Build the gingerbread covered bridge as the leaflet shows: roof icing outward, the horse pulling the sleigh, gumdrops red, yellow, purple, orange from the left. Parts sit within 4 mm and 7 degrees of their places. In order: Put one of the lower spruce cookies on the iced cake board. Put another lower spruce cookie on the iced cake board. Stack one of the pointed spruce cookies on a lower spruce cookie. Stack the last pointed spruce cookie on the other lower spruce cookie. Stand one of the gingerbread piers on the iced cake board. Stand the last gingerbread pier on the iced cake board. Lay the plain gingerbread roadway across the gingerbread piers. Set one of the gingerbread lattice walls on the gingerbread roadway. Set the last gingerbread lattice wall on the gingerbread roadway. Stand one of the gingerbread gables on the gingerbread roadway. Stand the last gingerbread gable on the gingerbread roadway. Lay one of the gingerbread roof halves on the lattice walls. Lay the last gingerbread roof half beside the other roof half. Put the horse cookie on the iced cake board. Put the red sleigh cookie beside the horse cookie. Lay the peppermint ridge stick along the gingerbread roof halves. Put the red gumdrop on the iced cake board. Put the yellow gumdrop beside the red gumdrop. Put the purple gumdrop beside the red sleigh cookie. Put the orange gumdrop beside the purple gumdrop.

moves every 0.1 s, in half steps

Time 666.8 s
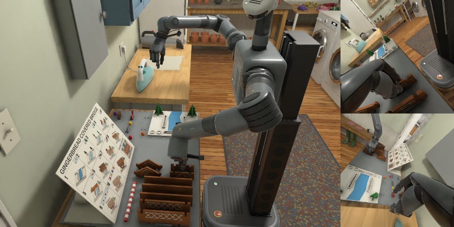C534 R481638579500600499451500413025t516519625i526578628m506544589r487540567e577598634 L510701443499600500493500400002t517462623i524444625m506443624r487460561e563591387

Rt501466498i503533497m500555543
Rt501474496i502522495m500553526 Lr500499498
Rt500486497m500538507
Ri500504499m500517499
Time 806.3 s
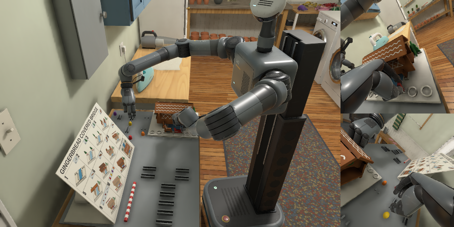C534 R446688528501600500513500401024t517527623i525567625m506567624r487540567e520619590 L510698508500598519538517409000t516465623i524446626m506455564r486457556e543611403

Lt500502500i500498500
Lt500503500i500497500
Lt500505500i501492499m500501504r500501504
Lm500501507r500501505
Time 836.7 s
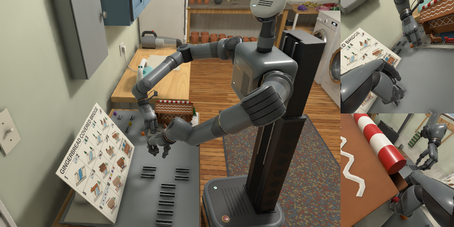C534 R473703511504600492542492410019t517529624i525565625m506564625r487541560e523627593 L485688449499600500585501447024t517473623i525433624m506433624r487460566e565587389

Rr500498506
R502492496i500500499r500500504 L499504511
R501476489r500500503 L489506528
R502464479 L478508549502500501500
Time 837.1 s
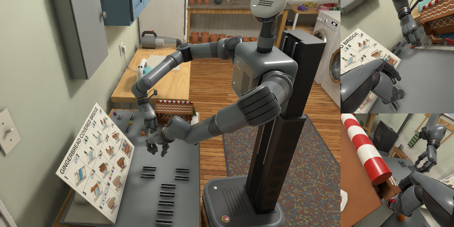C534 R473700510503600492542492410019t517529624i525565624m506564625r487540566e523626593 L483688453499600500585501447024t517473623i525433624m506433624r487460566e562587390

R502462471 L463510573504502502500e420518552
R491462488500510500500t500498500i500502500m500503500 L452510588504502502500
R471464523501528498500e498478504 L449510598504502500500
R459468555503544499500t500498500 L449512602506500501500
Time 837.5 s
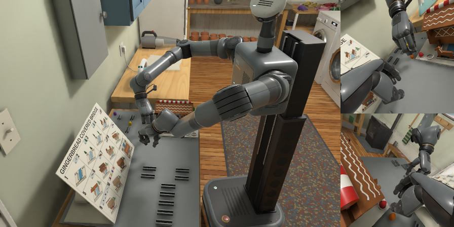C534 R468692510503600493528492404023t517527624i525566624m506567625r487540566e523622594 L471690472499600504584503446024t517473623i525433624m506433624r487460566e547591401

R451470569503554499500 L446510603505500503500
R447474573503558499500 L448510599505502503500
R447476573503560499500 L449510598505502503500
R445476572503560499500 L448510597505500503500
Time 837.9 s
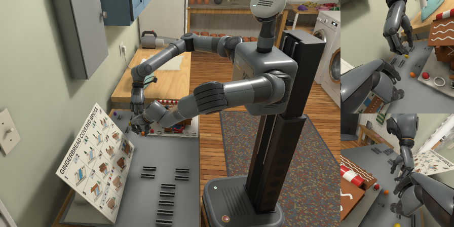C534 R456686526501600494484494401024t517527624i525567624m506567625r487540566e529615604 L459692495498600508584506445024t517473623i525433624m506433624r487460566e534597417

R445476572504560500500e505476507 L448512599505500503500e451526619
R445476572504558500500e503476504 L451512599
R447476573503558499500e496482498 L453514595504502502500
R456480560503550499500 L463512578
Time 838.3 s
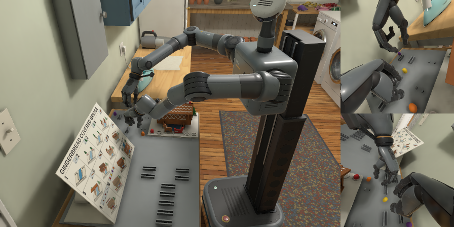C534 R444681541500600496447497415024t517527624i525567624m506567625r487540566e533608609 L449695514499599510583507445024t517473623i525433624m506433624r487460566e526600442

R472486539502532501500 L479504548
R485492524502520501500 L495502522
R490492518504518502500 L501504512502498501500
R489492517502516501500 L501508512
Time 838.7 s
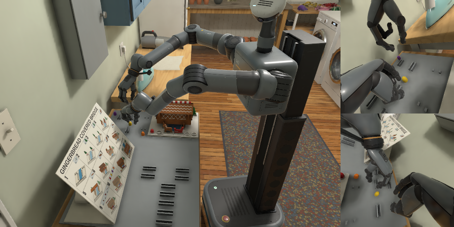C534 R438678548499600498430498428024t517527624i525567624m506567625r487540566e534606610 L443695523499599512583508445024t517473623i525433624m506433624r487460566e526600456

R487494520502516501500 L495500518503500504500e512508586
R488496523503518499500 L493498521e509532550
R478490532503526499500 L499508518501498503500e500558521
R464484546503540499500e480510478 L506528510502498501500e501580510
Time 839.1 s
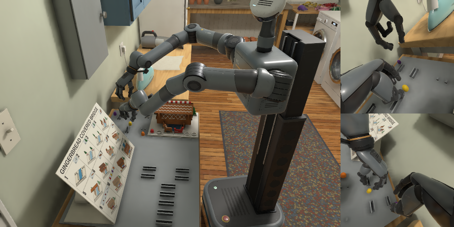C534 R433676555500600499419499442024t517527624i525567624m506567625r487540566e534604610 L439696529497599513583510445024t517473623i525433624m506433624r487460566e527603465

R461482552503544499500e477504476 L504524502e501576507
R472488544502536501500e476502473 L506514494e502556505
R483490527502522501500
R496494512
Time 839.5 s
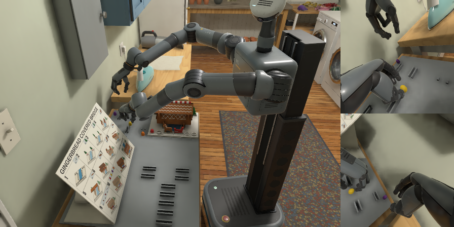C534 R426674563500600500408500461024t517527624i525567624m506567625r487540566e533603609 L438698530496599514583511445024t517473623i525433624m506433624r487460566e527609465

hold
L509502491
hold
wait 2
R505502498 L507500490
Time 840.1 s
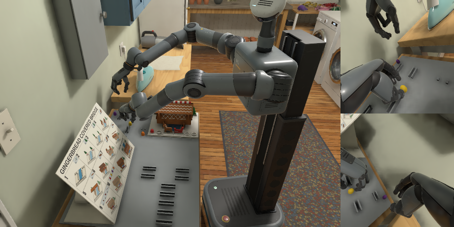C534 R426674563500600501408500462024t517527624i525567624m506567625r487540566e533603609 L438698530496599514583511445024t517473623i525433624m506433624r487460566e527610465

hold
hold
hold
L512512495
L514522499
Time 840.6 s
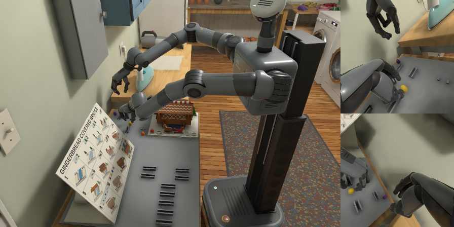C534 R426674563500600501408500462024t517527624i525567624m506567625r487540566e533603609 L438699530496599514583511445024t517473623i525433624m506433624r487460566e527610465

L513528498
L510524494t500498500i500502500m500502500e509564509
L511516492t500495500i500504500m500508500
L510510490i500504500m500504500
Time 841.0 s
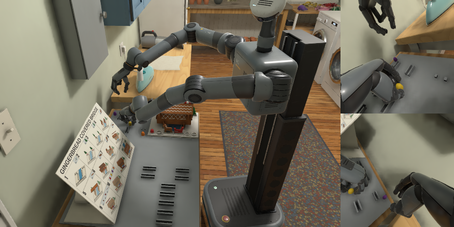C534 R426674563500600501408500462024t517527624i525567624m506567625r487540566e533603609 L439704531496599514583511445020t517471623i525435624m506435624r487460566e528616465

Lt500496500i500504500m500505500
R506500501 Lt500496500i500504500m500504500
Lt500496500i500505500
Lt500498499i500500499m500500499
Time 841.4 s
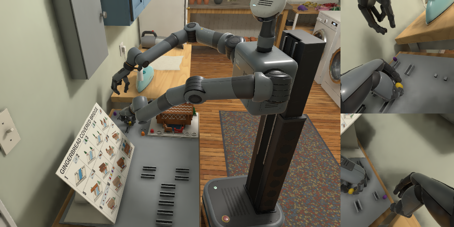C534 R426674563500600501408500462024t517527624i525567624m506567625r487540566e533603609 L439704531496599514583511445012t517468624i525439625m506440625r487460566e528617466

Lt500494498i500501499m500501499r500500498
Lt500495498i500500499r500500497
Li500502500m500503499
Lr500500497
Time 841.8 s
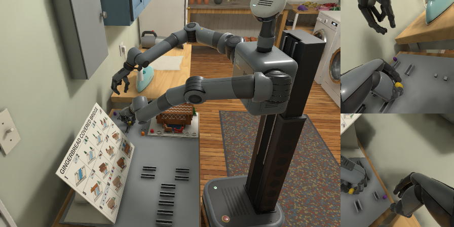C534 R426674563500600501408500462024t517527624i525567624m506567625r487540566e533603609 L439704531496599514583511445011t517466623i525438624m506439625r487460564e528617466

Lr500500497
hold
Lr500499498
hold
hold
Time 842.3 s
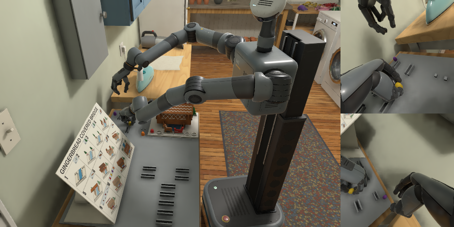C534 R426674563500600501408500462024t517527624i525567624m506567625r487540566e533603609 L439704531496599514583511445011t517467623i525439625m506439624r487459560e528617466

L511498488
hold
hold
hold
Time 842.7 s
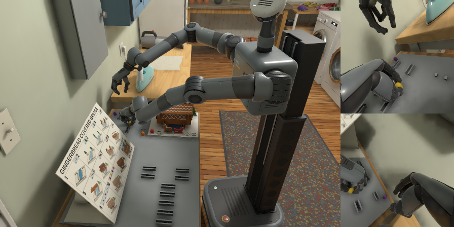C534 R426674563500600501408500462024t517527624i525567624m506567625r487540566e533603609 L439704531496599514583511445011t517467623i525439625m506439624r487459560e528616465

L511484492
L514468487500502500500
L533462472500508500500
L556460460502516501500
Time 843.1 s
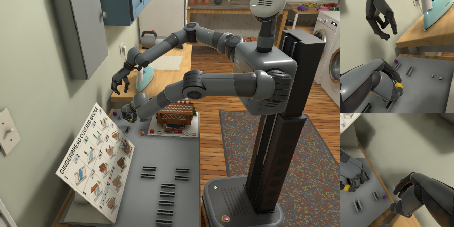C534 R426674563500600500408500462024t517527624i525567624m506567625r487540566e533603609 L443697528496599514580512441011t517467623i525439625m506439624r487459560e526608460

L573464449503526499500
L586472442503532499500t501495499i500503499m500503499r500499499
L593476441504534500500t501494499m500504499r500499498
L594478440504534500500r500499498
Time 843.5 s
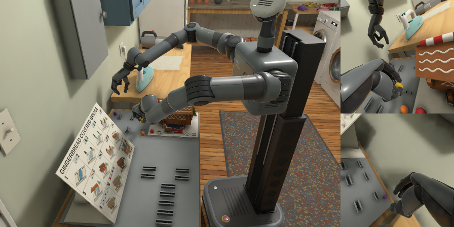C534 R426674563500600501408500462024t517527624i525567624m506567625r487540566e533603609 L458690518498599517567514427011t517467623i525439624m506440624r487458559e528600435

L594478440504534497500t501493498i500503499r500499498e526506410
L591482442502532496500m500504498
L574504451501526498500i500504499r500500499
L557530467501522498500
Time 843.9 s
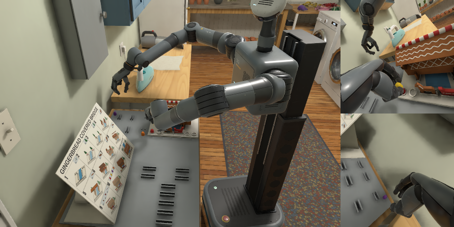C534 R427674563500600501408500462024t517527624i525567624m506567625r487540566e533602609 L478688505501598519547516413010t517467623i525439624m506440624r486457557e535599416

L533546490
L512550511501504498500t500494499i500503500m500503499
L505542523t500495499i500502499m500502499r500500501
L506532522i500502499
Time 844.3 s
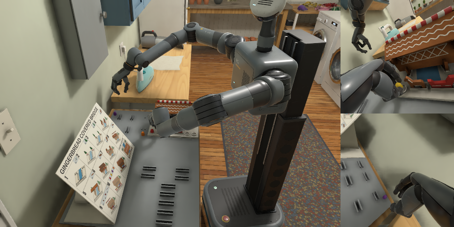C534 R426674563500600501408500462024t517527624i525567624m506567625r487540566e533602609 L480698508503598519543516411011t517467624i525439624m506440624r486457557e534607415

L504516514r500501502
hold
hold
hold
L503504499
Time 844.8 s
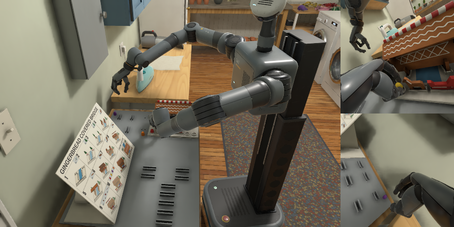C534 R426674563500600501408500462024t517527624i525567624m506567625r487540566e533602609 L480699509503598519544516411011t517467624i525439624m506440624r487458559e534609417

L501508498501500498500
L501510498
L501512498501500498500
L502512501
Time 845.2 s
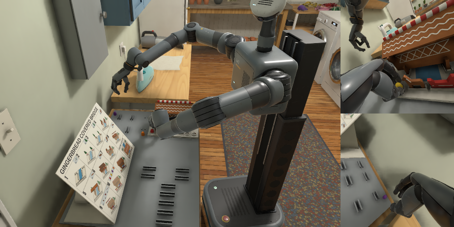C534 R426674563500600501408500462024t517527624i525567624m506567625r487540566e533602609 L480701509504598519544516412011t517467624i525439624m506440624r487458559e534611417

L502512501
L503508499
L504500500
L503498499t500494498m500503499
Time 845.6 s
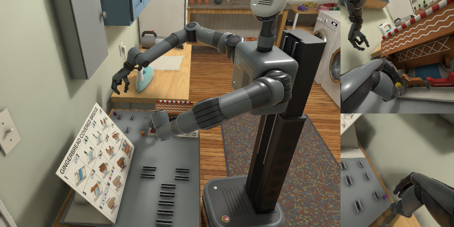C534 R427674563500600501408500462024t517527624i525567624m506567625r487540566e533602609 L480702509504598520544516412011t517467623i525439624m506440624r487458559e534612417

Lr500500499
hold
hold
hold
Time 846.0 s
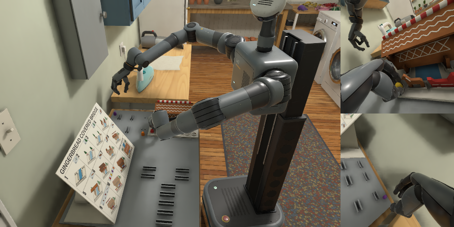C534 R426674563500600501408500462024t517527624i525567624m506567625r487540566e533602609 L480702509504598520544516412011t517467623i525439624m506440624r487458558e534612417

Lt500495499r500499500
L503502499502498501500m500503499
L503502499504498502500r500500501
R505500498 L505504498
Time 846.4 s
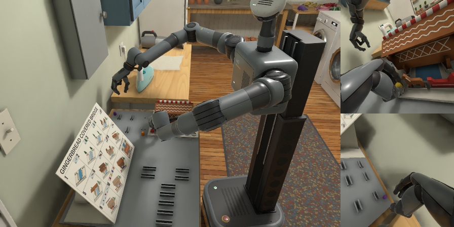C534 R426674563500600501408500462024t517527624i525567624m506567625r487540566e533602609 L480702509503598521544517412011t517467623i525439624m506440624r487458558e534613416

L505508498502500501500
hold
hold
L502504501
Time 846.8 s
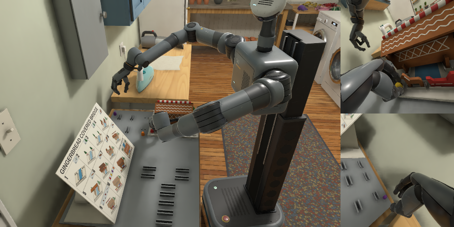C534 R427674563500600501408500462024t517527624i525567624m506567625r487540566e533602609 L480702509503598522544518412011t517467623i525439624m506440624r487458559e535614415

Lt500494499r500500499
L503500499t500493498i500503499m500504499
Lr500499498
hold
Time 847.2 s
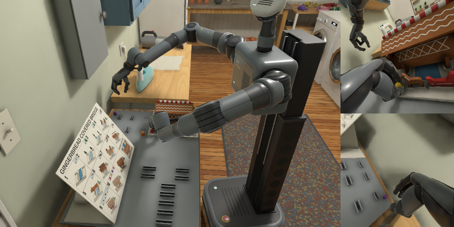C534 R426674563500600501408500462024t517527624i525567624m506567625r487540566e533602609 L480702509503598522544518412010t517466623i525439624m506440625r486457557e535614415

Lt501493498m500504498
hold
R499508497500502500500 Lt500496499i500502500m500502499
R488522493498508499500 Lt500499500i500501500m500500501
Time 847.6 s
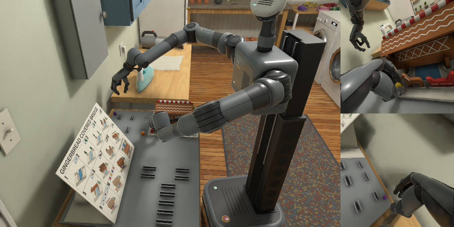C534 R426674562500600500407500462024t517527624i525567624m506567625r487540566e533603609 L480702509503598522544518412011t517467623i525439624m506440624r486457557e535614415

R474542486494516499500 Lt500501500i500499500m500499500
R459564480492522498500 Lt500502500i500498500m500498500
R455578478494524499500 Lt500502500i500497500m500498500
R467582482496520500500 Lt500502500m500498500
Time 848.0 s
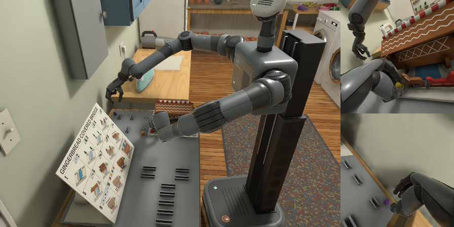C534 R416689558502600495403501478024t517527624i525567624m506567625r487540566e525611599 L480702509503598522544518412015t517469624i525436624m506438625r486457557e535614416

R483572489497512501500 Li500499500
R497556496 Li500501500
R504536500499502502500
R509516500 Lm500499500r500501502
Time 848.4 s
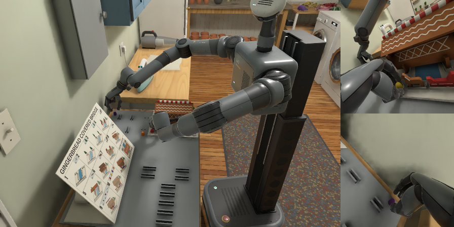C534 R414700557503600494402501481024t517527624i525567624m506567625r487540566e522620593 L480702509503598522544518412017t517470624i525437624m506437625r486457557e535614415

Lt500501500i500499500r500501505
Lr500501505
L504494497r500501505
L504480488r500501504
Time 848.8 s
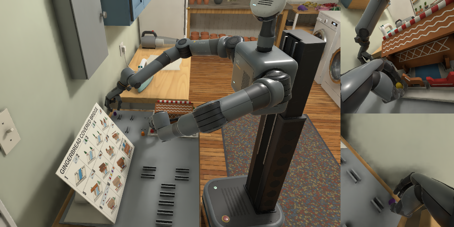C534 R414700557502600494402501481024t517527624i525567624m506567625r487540566e522620593 L480702508503598522544518412018t517471624i525436625m506436625r487459562e535614415

L501466478r500501504
L501462469
L492464459497506501500t500503500i500497500m500497500
L473468449489518503500
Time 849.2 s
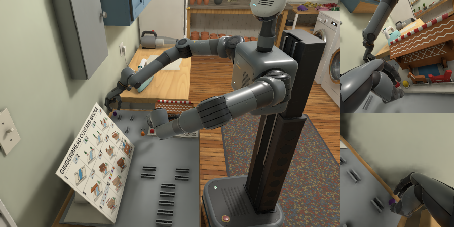C534 R414700557502600494402501481024t517527624i525567624m506567625r487540566e522620593 L479694502503598521543518411020t517471624i525435624m506435625r487460566e537607411

L454472439482528508500
L445478434477534508500
L450486437478532506500
L465488451483524507500
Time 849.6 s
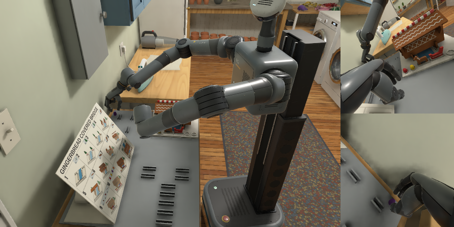C534 R414700557502600494402501481024t517527624i525567624m506567625r487540566e522620593 L467688486500600505519505402024t517474624i525433625m506433625r487460566e535599415

L480494469489514503500
L493498487495506502500
hold
hold
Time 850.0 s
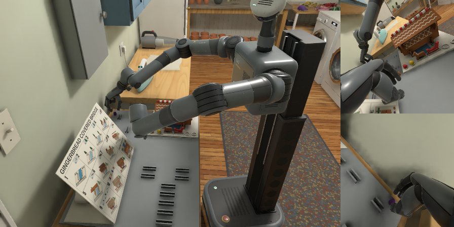C534 R414700557502600494402501481024t517527624i525567624m506567625r487540566e522620593 L465688484499600501514501401024t517474624i525433625m506433625r487460566e534598417

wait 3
R507498499
hold
hold
R510508499
R510518499501500503500
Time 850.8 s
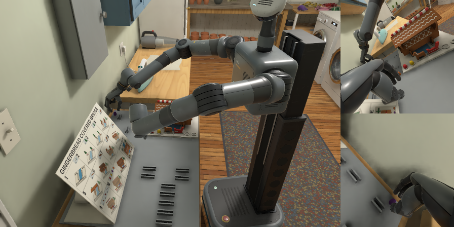C534 R414701556502600493402501481024t517527624i525567624m506567625r487540566e522620592 L465688484499600501514501401024t517474624i525433625m506433625r487460566e534598417

R510524499
R511522501t500503500i500499500m500497500
R509514500t500505500i500496500m500495500
Rt500505500m500495500
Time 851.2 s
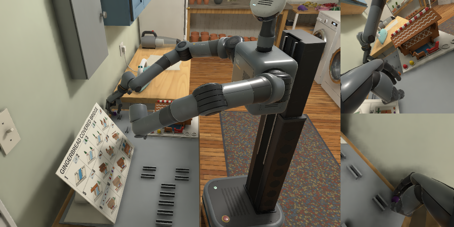C534 R414706557501600494402500481018t517530624i525564624m506564625r487540566e521623591 L465688484499600501514501401024t517474624i525433625m506433625r487460566e534598417

R510500499t500505500i500496500m500495500
Rt500504500i500496500m500495500
Rt500504500i500496500
R509498500t500501499i500501500m500499499
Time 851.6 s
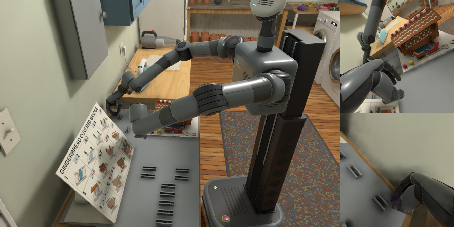C534 R414706557501600494402500481011t517533624i525560625m506560625r487540566e521623591 L465688484499600501514501401024t517474624i525433625m506433625r487460566e534598417

Rt500505498i500500499m500497498r500500499
Rr500500497
Rt500504499i500499500m500498499
Rm500497499r500500497
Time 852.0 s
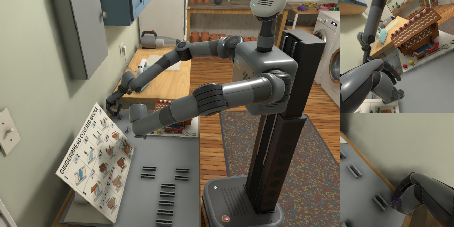C534 R414706557501600494402500481011t517534623i525561624m506561625r487540564e521623591 L465688484499600501514501401024t517474624i525433625m506433625r487460566e534598417

Rt500504499r500500497
hold
R509494500r500501498
R509478500e488492475
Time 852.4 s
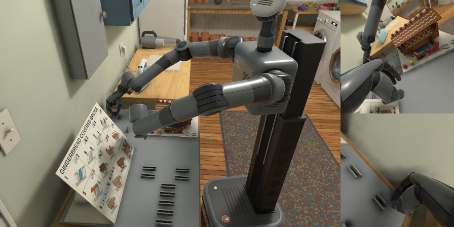C534 R414705557501600494402500481011t517534623i525561624m506560625r487541561e521623591 L465688484499600501514501401024t517474624i525433625m506433625r487460566e534598417

R510456499e488482484
R511426497
R517406493500496500500i500499500r500501499
R540404481500482500500t500505499i500498500m500496499
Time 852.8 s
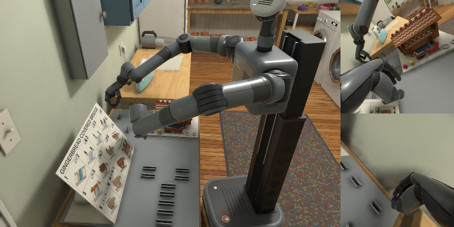C534 R416688555501600494402499478011t517534623i525561624m506560625r487542560e523614596 L465688484499600501514501401024t517474624i525433625m506433625r487460566e534598417

R566416467501468498500t500506498i500498499r500501498
R587440456501458498500t500507498i500497499m500496498e516464525 Le491518516
R603462449501450498500i500498499r500501498
R609474445502446496500m500495498
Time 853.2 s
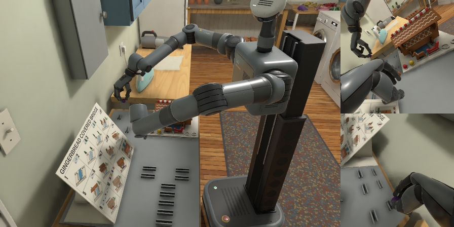C534 R432677547503600495412500452010t517534623i525560624m506560625r487542558e531604607 L465688484499600501514501401024t517474624i525433625m506433625r487460566e534598417

R610478444502444496500
R608480443502444496500
R610480444500446496500
R610478444500446496500e496492495
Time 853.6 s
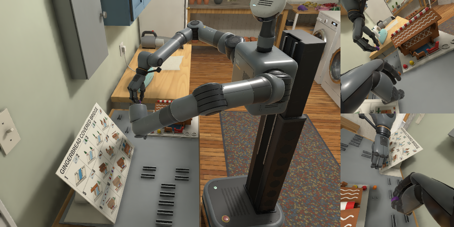C534 R455672535506600498439502421010t517534623i525560624m506560625r486543557e537601613 L465688484499600501514501401024t517474624i525433625m506433625r487460566e534598417

R609478445500444496500
R608478443502444496500
R608480443502446496500
R608478443500446496500
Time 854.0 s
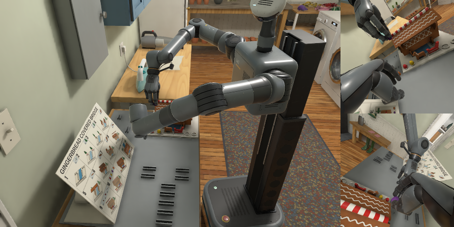C534 R481666522507600503480504402010t517534623i525560624m506560625r486543557e539598614 L465688484499600501514501401024t517474624i525433625m506433625r487460566e534598417

R610478444500444496500
R610480444499444497500e464506469
R608480443499446497500e460506465
R607488444502446496500e453510456
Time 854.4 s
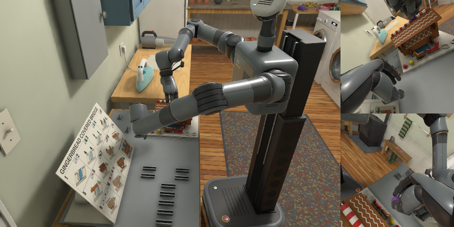C534 R504661510507600506521505402010t517534623i525560624m506560625r486543557e536597611 L465688484499600501514501401024t517474624i525433625m506433625r487460566e534598417

R601502448502448496500e451518453
R576532461499462497500e456530456
R549564477499476497500t500505499m500496499r500500499e464540465
R526582489t500504499
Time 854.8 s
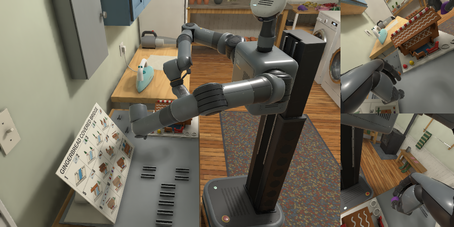C534 R518670502506599508546505411010t517534623i525560624m506560625r486543557e529601604 L465688484499600501514501401024t517474624i525433625m506433625r487460566e534598417

R511588497500496500500r500499501
R504590502t500506499m500496498
R502588501r500500501
R502578508t501507498r500500499e491540484
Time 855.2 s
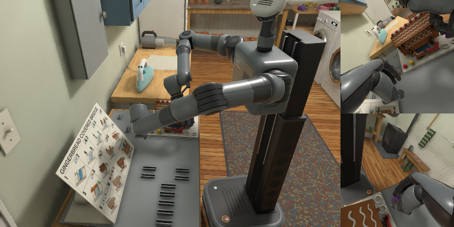C534 R519690503507599509547505412010t517534624i525560624m506560625r487542558e526611601 L465688484499600501514501401024t517474624i525433625m506433625r487460566e534598417

R505566516i500497500m500495498e496528491
R505550523r500500499
R506536526t500505498
R505518516t499504499i500498499m500496498r500500501
